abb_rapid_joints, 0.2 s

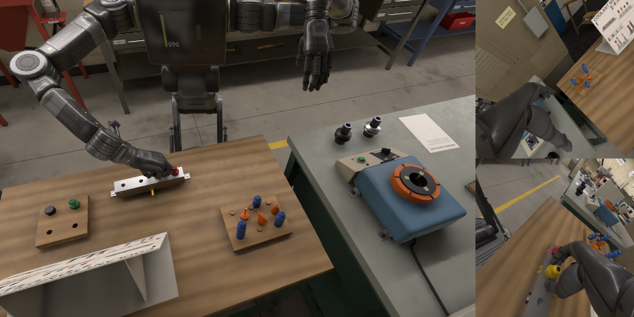R joints 76 38 -96 86 -65 56 113, 441 -103 900, 0 0 -100, -20 98 0, 35, tips 15 21 124, 23 71 126, 6 71 126, -10 41 59, -22 41 53. L joints 105 86 -65 128 91 -93 41, 335 351 1223, 0 0 -100, -100 0 0, 96, tips 15 12 123, 21 -106 124, 4 -106 125, -13 -107 122, -28 -104 102. Torso joints 362. Base. Camera 967 97 1640, -62 9 -78, 7 100 6
T_ROB_R: MoveAbsJ [76.3,38.3,-95.5,85.9,-65.3,56.1,112.8], vmax, fine, tool0;
T_ROB_R: g_MoveTo 34.6;
T_ROB_R: Set_thumb [14.9,21.1,124.5];
T_ROB_R: Set_index [23.4,70.6,125.5];
T_ROB_R: Set_middle [6.5,70.8,125.7];
T_ROB_R: Set_ring [-10.0,41.1,58.5];
T_ROB_R: Set_little [-21.6,40.6,52.6];
T_ROB_L: MoveAbsJ [105.2,86.2,-65.4,127.7,90.6,-93.0,41.1], vmax, fine, tool0;
T_ROB_L: g_MoveTo 96.0;
T_ROB_L: Set_thumb [15.0,12.0,123.1];
T_ROB_L: Set_index [21.1,-105.6,124.2];
T_ROB_L: Set_middle [4.0,-106.2,125.3];
T_ROB_L: Set_ring [-12.5,-106.9,121.5];
T_ROB_L: Set_little [-28.1,-104.4,102.2];
Set_torso [362.2];
Set_base [0.0,0.0,0.0];

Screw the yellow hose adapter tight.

T_ROB_R: MoveAbsJ [76.3,28.8,-93.8,72.3,-60.8,76.7,85.1], vmax, fine, tool0;
T_ROB_R: g_MoveTo 34.4;
T_ROB_R: Set_thumb [14.8,21.8,124.5];
T_ROB_R: Set_index [23.1,71.9,125.5];
T_ROB_R: Set_middle [6.5,71.6,125.7];
T_ROB_R: Set_ring [-10.1,40.6,63.7];
T_ROB_R: Set_little [-21.6,39.6,55.6];
